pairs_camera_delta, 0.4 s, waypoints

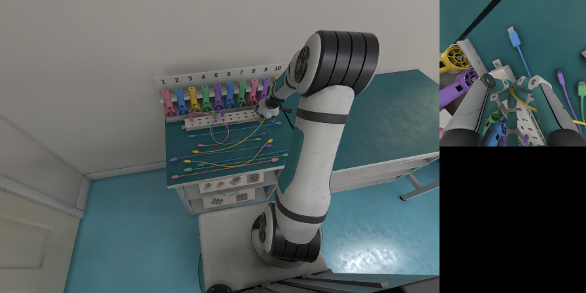R 231 -162 950, 3 19 98, -93 36 -4, 13, tips 0 -16 144, 13 -4 143, 8 10 143, -10 11 144, -12 -4 143. Base. Head -10 56. Camera 756, 0 -56 -83

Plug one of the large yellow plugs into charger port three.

position x=+1 y=+2 z=+4 rotation rx=-20.1 ry=-3.6 rz=-5.3 grip=-13 thumb thumb_x=+0 thumb_y=+3 thumb_z=-1 index index_x=-5 index_y=+1 index_z=-2 middle middle_x=-3 middle_y=-3 middle_z=-1 ring ring_x=+5 ring_y=-4 ring_z=-3 little little_x=+5 little_y=+1 little_z=-2
